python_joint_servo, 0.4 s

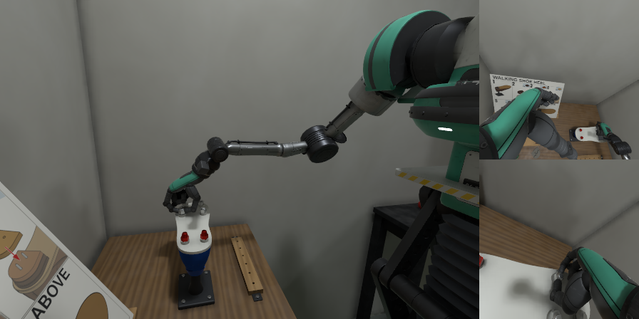R joints 15 37 -12 85 23 -60 28, 529 -387 170, -1 1 -100, 96 -30 -1, 5, tips 19 33 106, 19 61 108, 6 44 63, -10 41 57, -22 42 51. L joints 71 18 -25 100 57 -106 85, 498 30 646, -4 -73 -68, -93 -22 29, 96, tips 15 12 123, 21 -106 124, 4 -106 125, -13 -107 122, -28 -104 102. Torso joints 428. Base. Camera 514 262 494, -23 -94 -24, -97 23 2
right.servo_j([0.256, 0.646, -0.213, 1.487, 0.395, -1.050, 0.486])
right.gripper.move(0.005)
right.move_thumb(0.019, 0.033, 0.106)
right.move_index(0.019, 0.061, 0.108)
right.move_middle(0.006, 0.044, 0.063)
right.move_ring(-0.010, 0.041, 0.057)
right.move_little(-0.022, 0.042, 0.051)
left.servo_j([1.235, 0.312, -0.436, 1.737, 0.991, -1.843, 1.490])
left.gripper.move(0.096)
left.move_thumb(0.015, 0.012, 0.123)
left.move_index(0.021, -0.106, 0.124)
left.move_middle(0.004, -0.106, 0.125)
left.move_ring(-0.013, -0.107, 0.122)
left.move_little(-0.028, -0.104, 0.102)
torso.move(0.428)
base.move(0.000, 0.000, 0.000)

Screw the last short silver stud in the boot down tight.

right.servo_j([0.408, 0.355, -0.195, 1.348, -0.207, -1.506, 1.258])
right.gripper.move(0.000)
right.move_thumb(0.019, 0.038, 0.103)
right.move_index(0.020, 0.053, 0.104)
right.move_middle(0.006, 0.044, 0.062)
right.move_ring(-0.010, 0.043, 0.056)
right.move_little(-0.022, 0.042, 0.050)
left.servo_j([1.235, 0.311, -0.438, 1.737, 0.989, -1.842, 1.490])
